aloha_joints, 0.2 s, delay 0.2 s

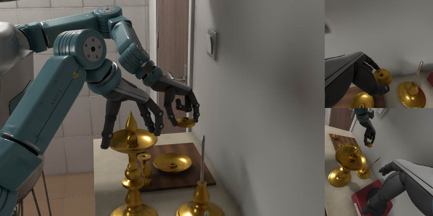R joints 56 58 -19 125 81 -95 16, 421 -262 313, 0 0 -100, 82 57 0, 96, tips 15 -12 123, 21 106 124, 4 106 125. L joints 107 23 -107 103 -130 63 -53, 561 11 233, 18 -46 -87, -93 -37 0, 31, tips 15 -17 124, 15 -80 125, 6 -45 62. Torso joints 352. Base. Camera 453 -990 648, 4 93 -35, 100 -5 0
[1.862, 0.401, -1.865, 1.803, -2.273, 1.098, -0.918, 0.32, 0.015, -0.017, 0.124, 0.015, -0.080, 0.125, 0.006, -0.045, 0.062, 0.985, 1.018, -0.340, 2.180, 1.417, -1.655, 0.274, 1.00, 0.015, -0.012, 0.123, 0.021, 0.106, 0.124, 0.004, 0.106, 0.125, 0.352, 0.000, 0.000, 0.000]

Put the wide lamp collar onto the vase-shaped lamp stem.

[1.890, 0.272, -1.796, 1.531, -2.013, 0.864, -1.377, 0.16, 0.017, -0.039, 0.119, 0.017, -0.056, 0.121, 0.006, -0.044, 0.063, 0.984, 1.019, -0.339, 2.181, 1.418, -1.654, 0.274, 1.00, 0.015, -0.012, 0.123, 0.021, 0.106, 0.124, 0.004, 0.106, 0.125, 0.352, 0.000, 0.000, 0.000]
